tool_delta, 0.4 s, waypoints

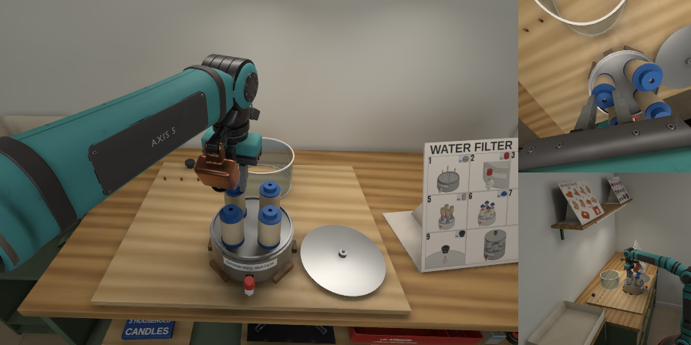R -52 384 460, 0 100 0, 97 0 -24, 28. Camera 573, 0 61 79, 100 -1 0

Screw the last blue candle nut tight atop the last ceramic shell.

R501500500500500500515
